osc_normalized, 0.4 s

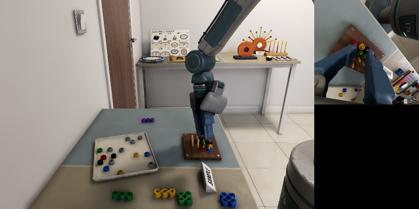R 394 -137 46, -14 21 -97, -53 81 26, 26. Base. Camera 426 544 432, 19 -91 -38, -98 -19 -3

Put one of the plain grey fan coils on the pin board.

[0.348, 0.097, 0.141, -0.002, -0.003, -0.080, 0.58, 0.000, 0.000, 0.000]
